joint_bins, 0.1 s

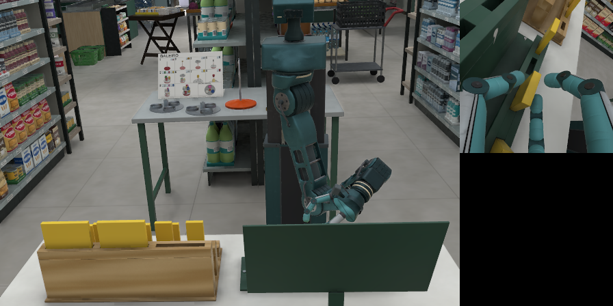R joints -51 13 123 -71 -105 159, 380 63 979, 13 -83 -54, -99 -14 -1, 30, tips 0 -27 152, 18 10 151, -19 11 151. Torso joints 631. Base. Camera 1604 69 1696, -91 -17 -37, -16 99 -5

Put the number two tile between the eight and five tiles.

126 131 140 122 123 114 75 128 128 128 128 128 128 127 128 128 128 128 128 128
